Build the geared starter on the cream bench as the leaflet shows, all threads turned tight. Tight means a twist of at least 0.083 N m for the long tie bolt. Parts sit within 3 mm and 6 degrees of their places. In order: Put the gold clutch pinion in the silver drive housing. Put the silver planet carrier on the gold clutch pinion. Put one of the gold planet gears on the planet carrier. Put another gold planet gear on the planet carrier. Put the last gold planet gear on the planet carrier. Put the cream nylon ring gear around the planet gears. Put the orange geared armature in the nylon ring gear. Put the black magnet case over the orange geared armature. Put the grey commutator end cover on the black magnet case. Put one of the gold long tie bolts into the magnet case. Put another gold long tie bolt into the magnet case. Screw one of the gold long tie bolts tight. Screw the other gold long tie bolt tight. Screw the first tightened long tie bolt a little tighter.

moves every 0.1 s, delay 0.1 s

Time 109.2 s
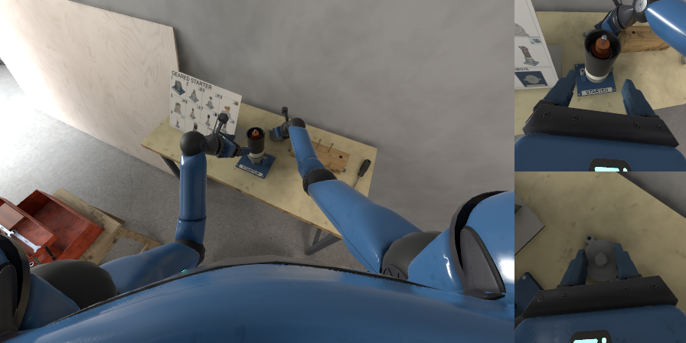C559 R524690424473577558591500542033e546626312 L483642363550567555574500432080e446649266

hold
hold
hold
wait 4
R500488499
R500478499
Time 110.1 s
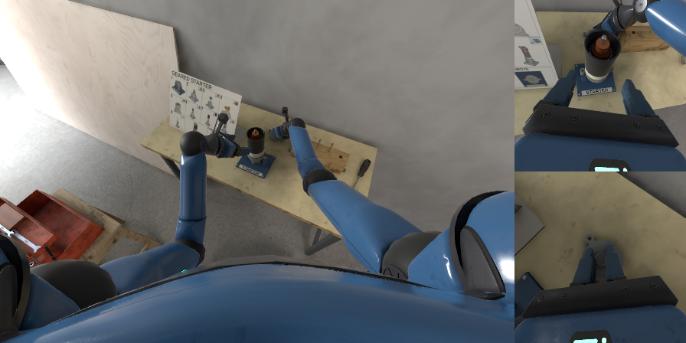C559 R524688423473577558591500542021e546627311 L483642363550567555574500432080e446649266

R500482501
R500493500
hold
hold
hold
R500495500e500497500 L500496499e500496500
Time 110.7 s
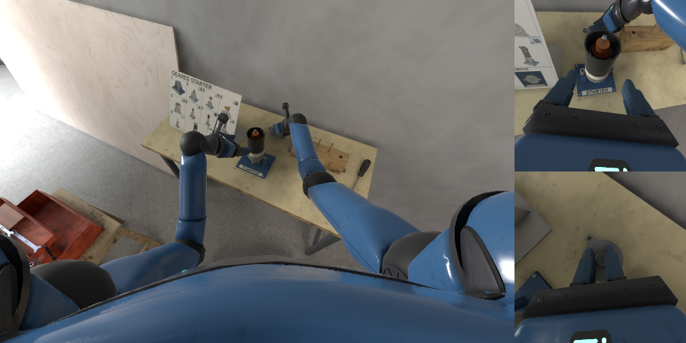C559 R524684423473577558591500542021e546628310 L483642363550567554574500432080e446649266

R500489500e500490500 L500489499e500490500
R500482499e500484500 L500482499e500483500
R500476499e500481499 L500477499e500480501
R500474499e500481499 L500475499e500479503
R500477499e500481499 L500477499e500480502
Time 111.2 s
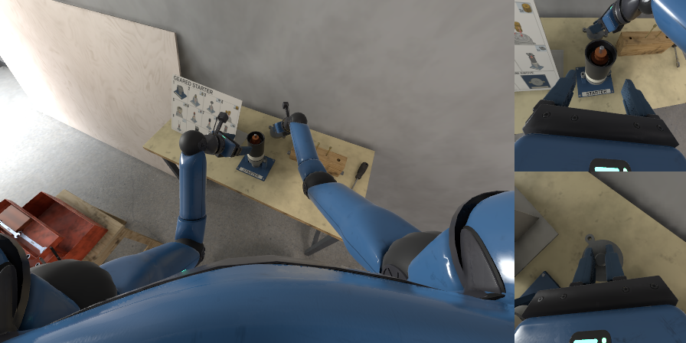C559 R524682423473577558591500542021e546629310 L483640363550567555573500432080e446650267

R500480500e500481500 L500480500e500480500
R500480500e500481500 L500481500e500481500
R500479500e500481500 L500481500e500481500
R500480499e500481499 L500480499e500481500
R500481499e500481500 L500481499e500480499
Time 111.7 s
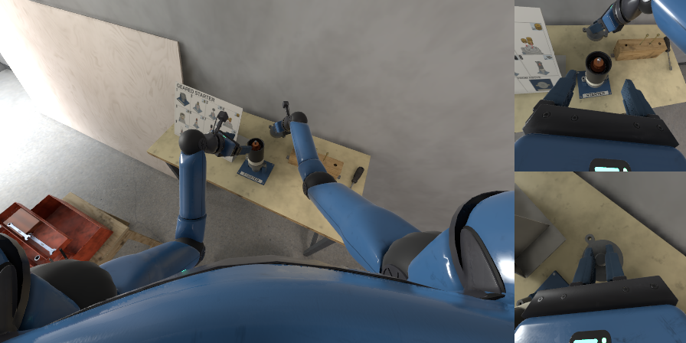C559 R524682423473577558591500542021e546629310 L483640363550567555573500432080e446650267

R500480499e500480500 L500481499e500480499
R500479500e500480500 L500480500e500480500
R500480500e500480500 L500480500e500480500
R500482500e500480500 L500483499e500481498
R500487499e500481500 L500488499e499483496
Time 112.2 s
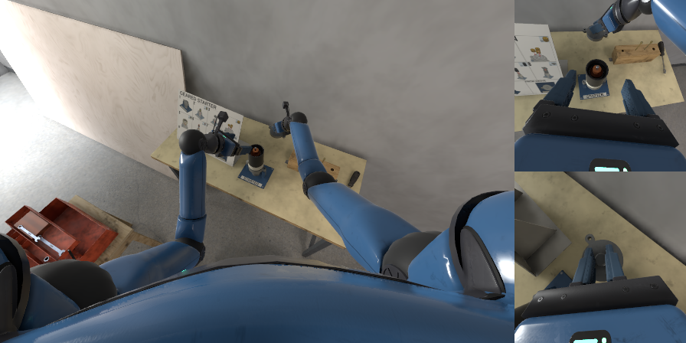C559 R524683423473577558591500542021e546628310 L483641363550567555574500432080e446649267

R500494499 L500494499
hold
L500500500
hold
hold
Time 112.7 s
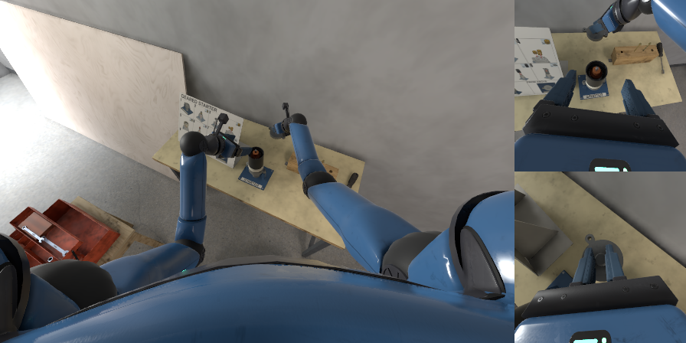C559 R524684423473577558591500542021e546628310 L483642363550567555574500432080e446649266

R491482486501497500500
R481466471501494500500
R477462465500494500500
R476464465500493500500
R475469465500493500500
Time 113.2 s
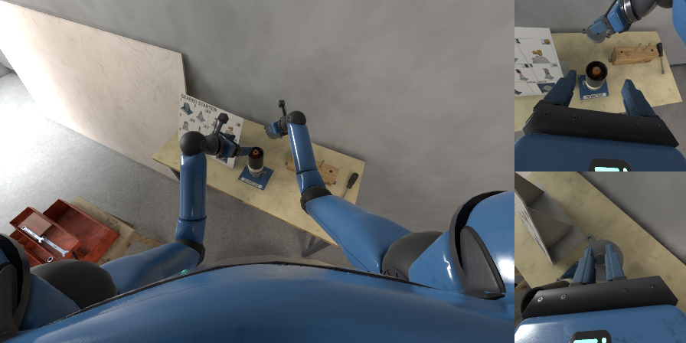C559 R515669410468576556587500550021e544637299 L483642363550567555573500432080e446649267

R474475464500492500500
R473481461500491500500
R472487459500490500500
R470493456500489500500
R471497457500489500500
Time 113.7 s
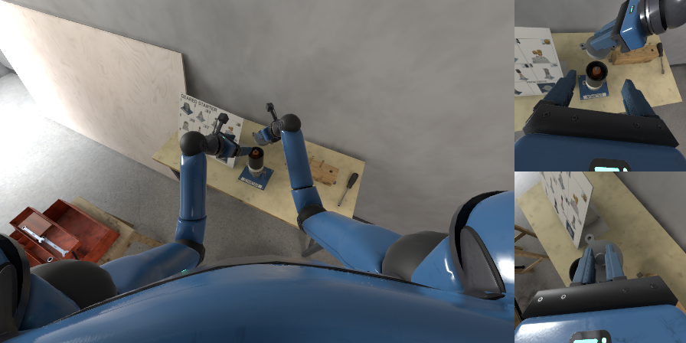C559 R499660388459576550577499564021e541644286 L483642363550567554573500432080e446649266

R482505473
R494510491
R499508500499499501500
hold
R501500500500500500500
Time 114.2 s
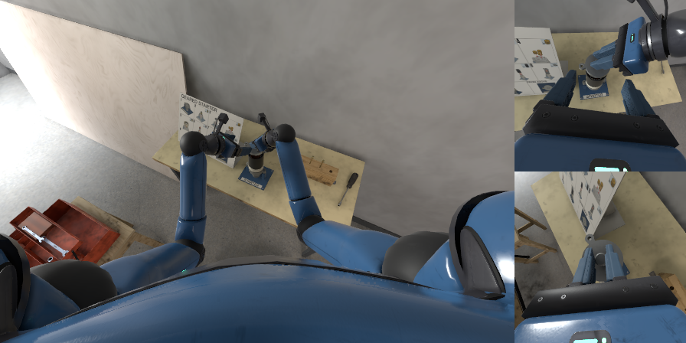C559 R495663381456576547573500568021e541646281 L483642363550567555574500432080e446649266

hold
hold
R500500499
R500503500500501500500
R500505500
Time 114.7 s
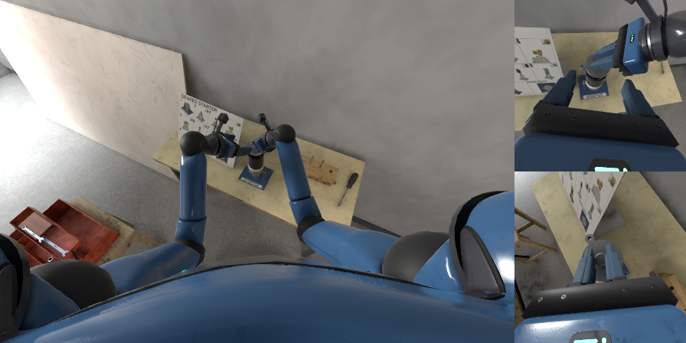C559 R495664381456576547574500568021e541646281 L483642363550567555574500432080e446649267

R500505500
R500504500
R500504499
R500504499
R500504499
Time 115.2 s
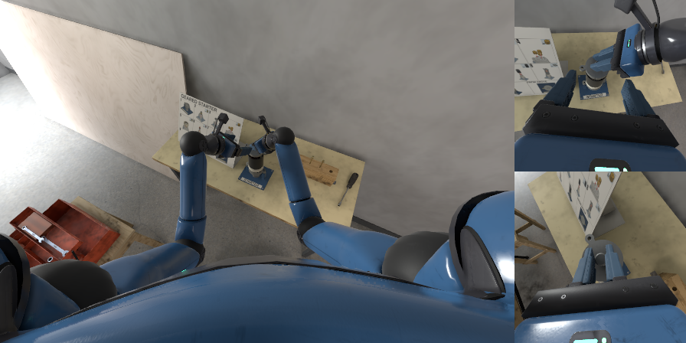C559 R495667381456576547574500568021e541646280 L483642363550567555574500432080e446649266

R500504500
R500504500
R500504500
R500504499
R501503499
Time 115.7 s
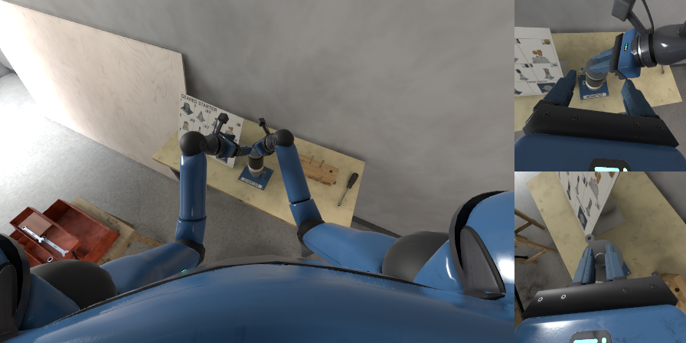C559 R495670381456576547574500568021e541647279 L483642363550567555574500432080e446649266

R500503499
R500504500
R500504500
hold
hold
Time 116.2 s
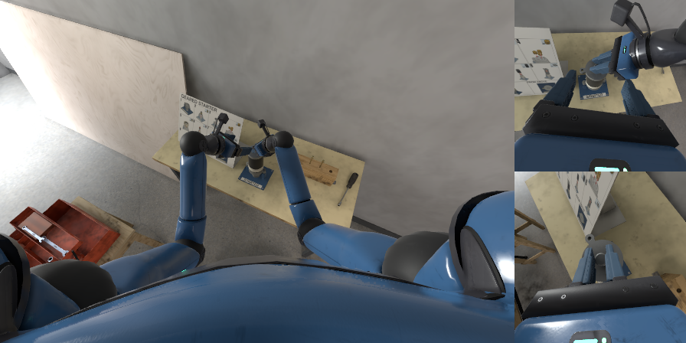C559 R495671382456576548574500568021e542647279 L483642363550567555574500432080e446649267

hold
R500501499
R501501499500500499515
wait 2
R500500500
R500499500500500500500
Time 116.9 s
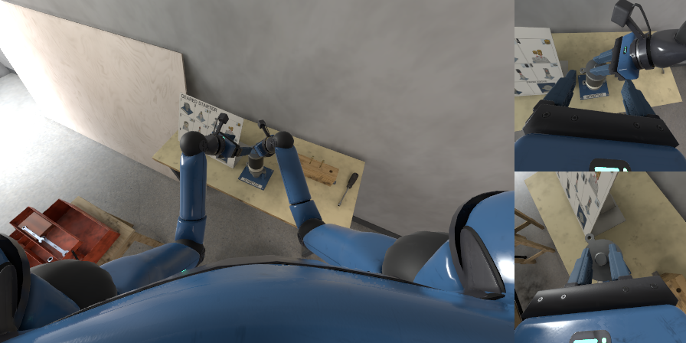C559 R495671381457576548574499568036e542647279 L483642363550567555574500432080e446649266

hold
hold
hold
R500489500
R500480500
R500485500
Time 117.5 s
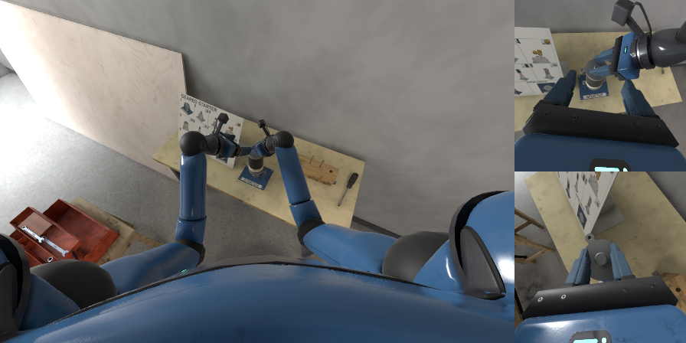C559 R495667381457576548574500568036e541647280 L483642363550567555574500432080e446649266

hold
hold
hold
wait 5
R518493501499502500500
R537488502499505500500
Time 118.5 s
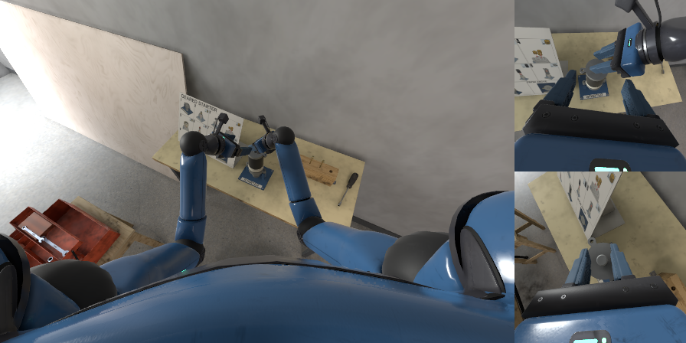C559 R496666381457577548574500568036e542646281 L483642363550567555574500432080e446649266

R545494502499505499500
R547503502498505499500
R549511503498506499500
R549516504499506499497
R548519503499506499500
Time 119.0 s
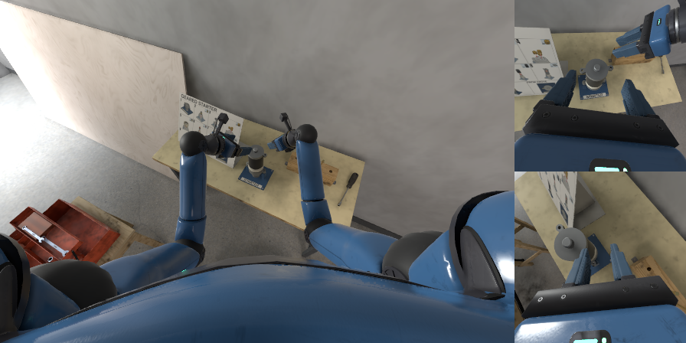C559 R522666383463578550581501559036e549648278 L483642363550567555573500432080e446649266

R547520503499506498500
R547520503499506498500
R548520502498506499500
R548519503498507499500
R547519503499507499500
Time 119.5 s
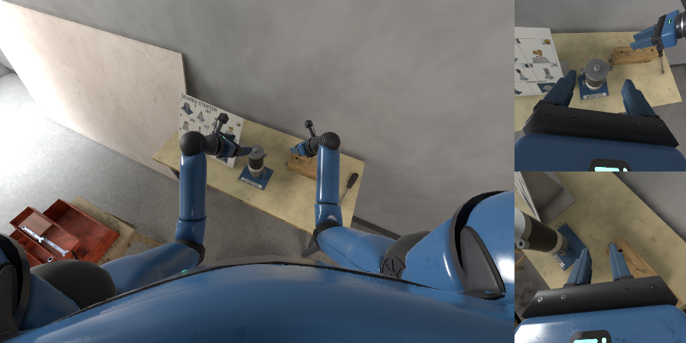C559 R549678384470580551587501550033e556648277 L483642363550567555573500432080e446649266

R547519503499506499500
R544518502499505499500
R527511501499503499500
R508503500
R500499500500501499500
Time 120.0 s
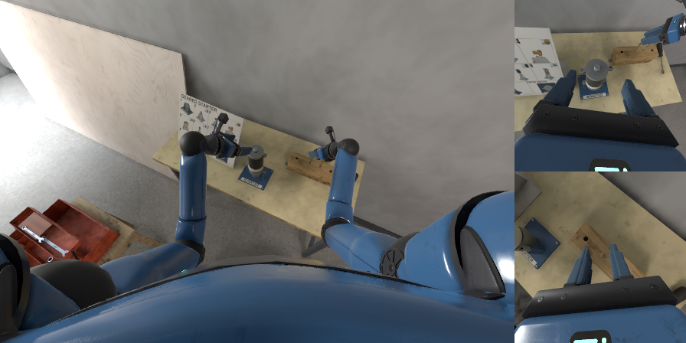C559 R569686386475582552591501542033e560647279 L483642363550567555573500432080e446649266

hold
hold
hold
hold
R499509502
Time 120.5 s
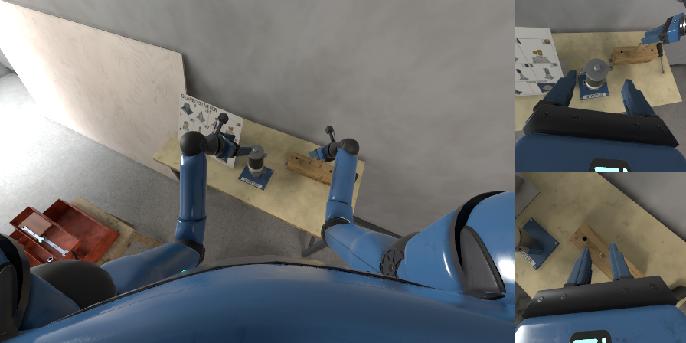C559 R569686386476582552591500541033e560647279 L483642363550567555574500432080e446649266

R498518504
R498517504
R498512502
R499506500
R500502499
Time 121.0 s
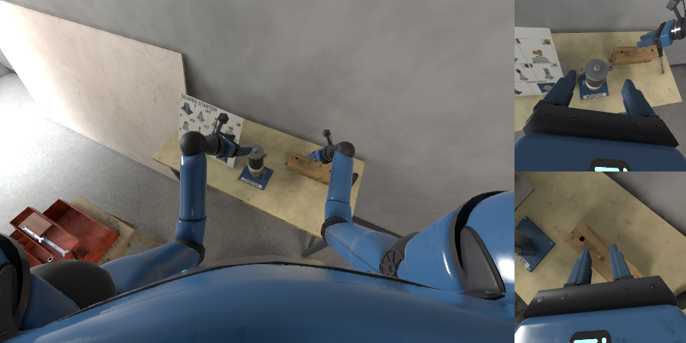C559 R568693387476582552591500541033e560647279 L483642363550567555574500432080e446649266

hold
R500500499500500500467
hold
hold
hold
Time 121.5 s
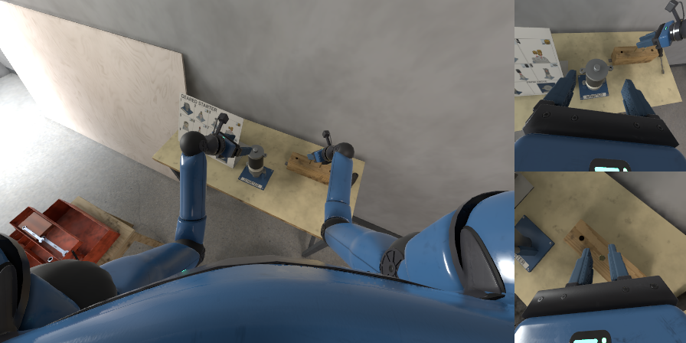C559 R568694387476582552591500541015e560647279 L483642363550567555574500432080e446649266

R500499500
hold
hold
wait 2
R500483500
R500466500
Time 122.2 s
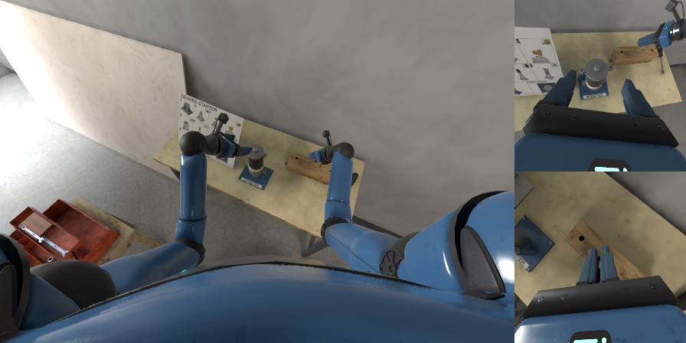C559 R568691387476582552591500541009e560647279 L483642363550567555574500432080e446649266

R500461500
R500462500
R500461500
R500462500
R500462500
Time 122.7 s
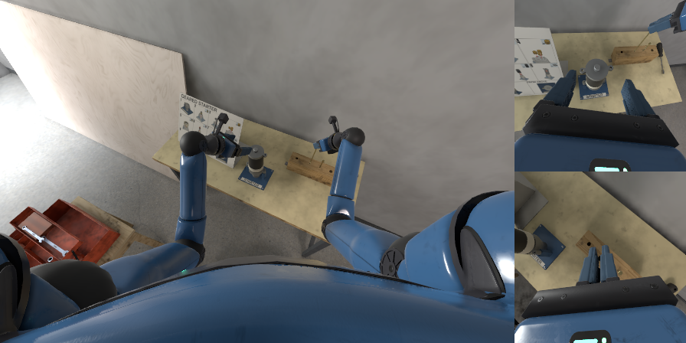C559 R568669387476582552591500541009e561645283 L483642363550567555574500432080e446649266

R500465500
R500478500
R500493500
hold
R500500500
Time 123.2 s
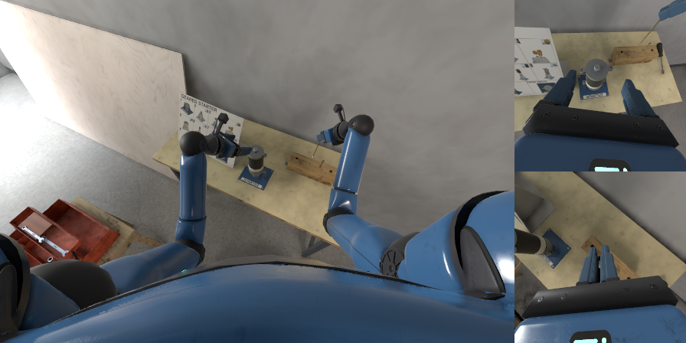C559 R568659387476582552591500541009e562644286 L483642363550567555574500432080e446649266

hold
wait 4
R480490496500497500500
R460481492500494500500
R453477491500493500500
R452477491500493500500
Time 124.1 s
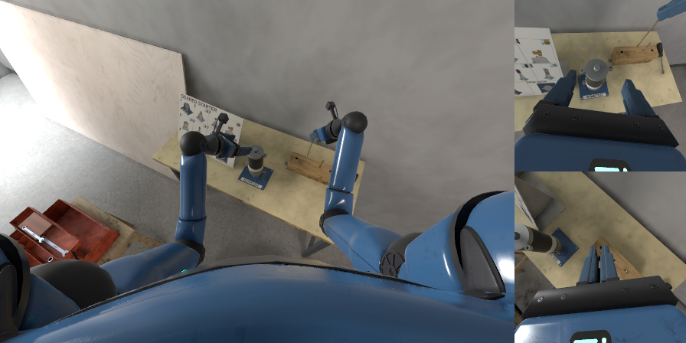C559 R554653384473582550588500548009e558644286 L483642363550567555574500432080e446649266

R453478491500493500500
R454478491499493501500
R454478491499493501500
R454478491500493500500
R454478491500493500500
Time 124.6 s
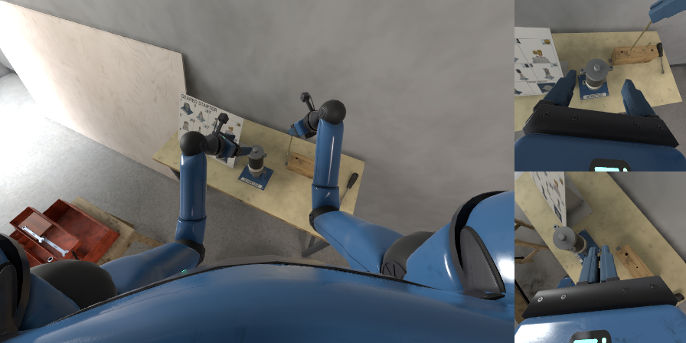C559 R528640379467582546581500559009e549642290 L483642363550567555574500432080e446649266

R454478491500493501500
R454478491500492501500
R457481492500493500500
R474498495500496500500
R492514498
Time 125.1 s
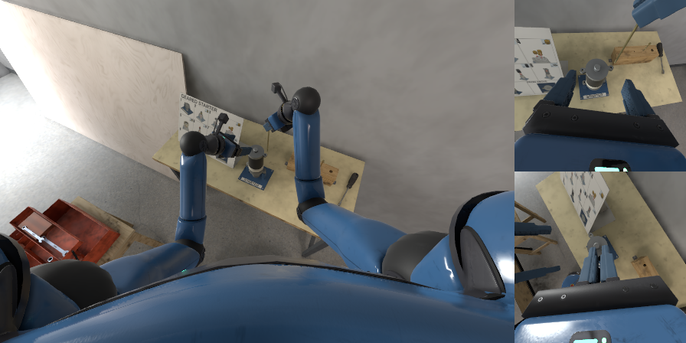C559 R506632375461582542573500568009e541639295 L483642363550567555574500432080e447649266

R501514499
hold
R501500500
hold
hold
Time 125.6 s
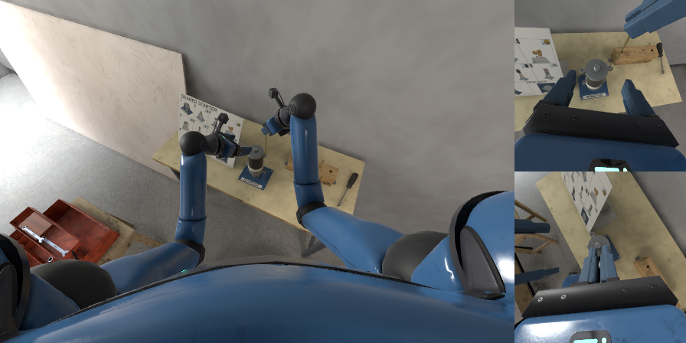C559 R506636375461582542573500568009e541641293 L483642363550567555574500432080e446649266

hold
R500500500
R500501500
R500503500
R500504500
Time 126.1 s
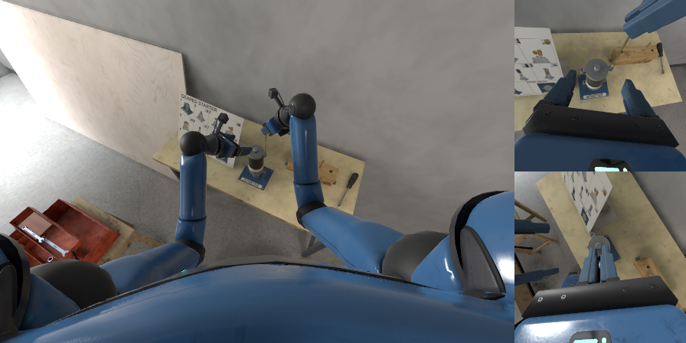C559 R506636375461582542573500568009e541641292 L483642363550567555574500432080e446649266

R500504500
R500503500
R500504500
R500504499
R500503499
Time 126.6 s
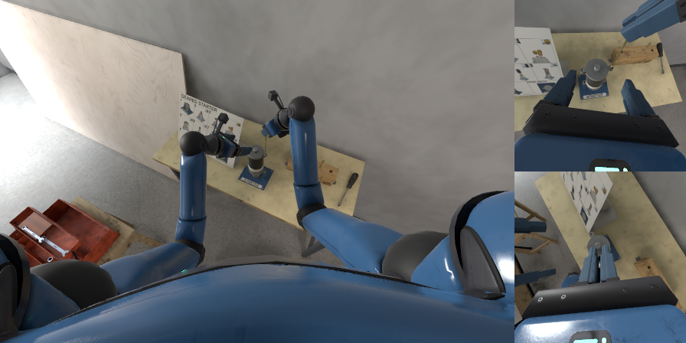C559 R506639376461582542573500568009e541642291 L483642363550567555574500432080e446649266

hold
hold
hold
R500514500
R500528500
R500533499
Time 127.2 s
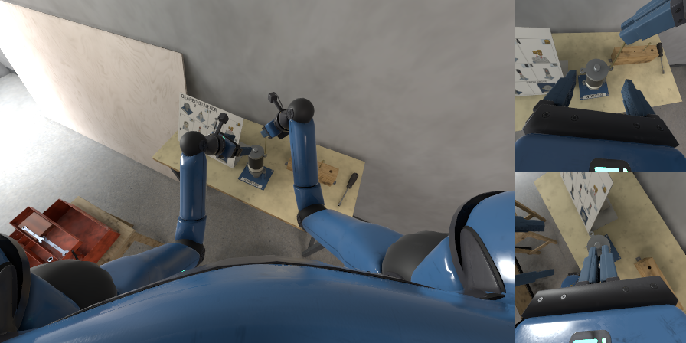C559 R506644376461582541573500568009e542643287 L483642363550567555574500432080e446649266

R501533499
R500533499
R500532500
R500532500
R500530500
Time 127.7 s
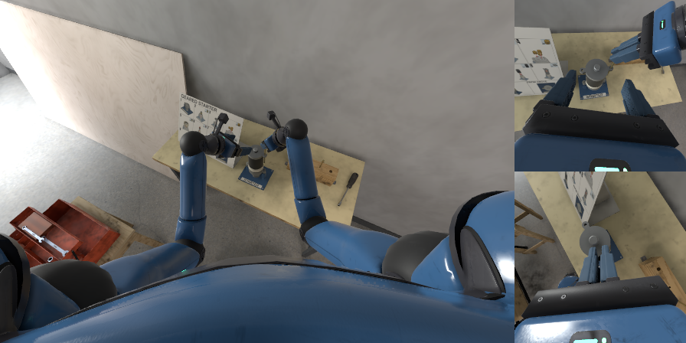C559 R506662376461582542573500568009e544647279 L483642363550567555574500432080e446649266

R500518499
R501506499
hold
hold
hold
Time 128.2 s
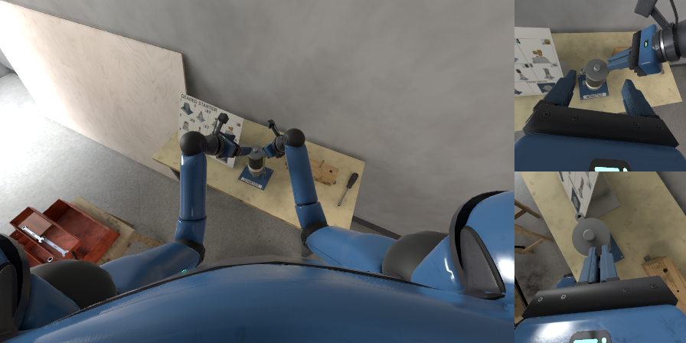C559 R506669375461582542573500568009e544648277 L483642363550567555574500432080e446649266

hold
R500498500
hold
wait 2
R500501500
R500503500
